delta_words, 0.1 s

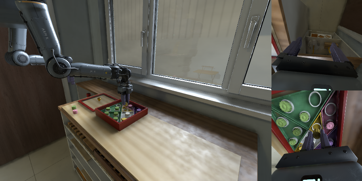R -71 374 775, -1 100 0, 68 0 73, 25. L -624 336 1137, 0 100 0, -67 0 74, 94. Base. Camera 1206, 0 35 94, 100 -1 0

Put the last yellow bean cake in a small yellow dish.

R down 4 tipaway 0 close 2 L right 0 B500500500
